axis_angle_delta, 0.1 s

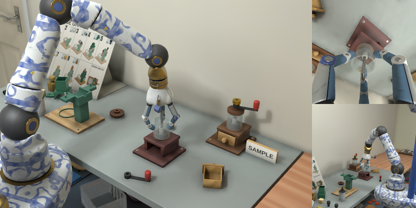R 384 -317 975, 8 -4 -100, 24 97 -2, 53, tips 0 -33 146, 30 17 146, -31 18 146. Base. Camera -769 -728 1708, 82 31 -47, 35 -94 0

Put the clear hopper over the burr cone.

position: 0.0 0.0 -0.5; rotation: 0.79 0.59 -0.17 0.1; gripper: 3.8; thumb: 0.0 0.8 -0.2; index: -1.0 -0.5 -0.3; middle: 1.0 -0.7 -0.3
